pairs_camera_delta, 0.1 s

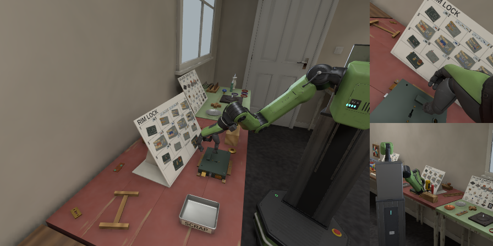R 108 123 812, 0 91 42, -94 -14 31, 43, tips 16 18 125, 24 76 126, 7 75 125, -10 41 66. Base. Camera 550, 3 -89 -45

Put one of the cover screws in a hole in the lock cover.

position x=+0 y=+0 z=+1 grip=-4 thumb thumb_x=-1 thumb_y=+3 thumb_z=+0 index index_x=+0 index_y=-3 index_z=+0 middle middle_x=+0 middle_y=-3 middle_z=+0 ring ring_x=+0 ring_y=+0 ring_z=-1 | base forward=+0 left=+0 turn_left=+0.0
